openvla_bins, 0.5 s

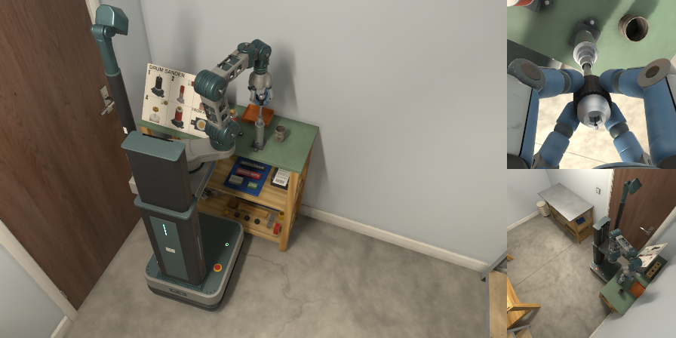R 35 -317 1796, 3 63 78, 78 47 -41, 29, tips 0 -23 157, 23 0 156, 0 24 157, -25 0 157. Base. Camera 1449, 3 -65 -76

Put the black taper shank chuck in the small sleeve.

127 147 150 130 87 82 22 128 128 128 129 128 128 128 128 128 128 128 128 128 128 128
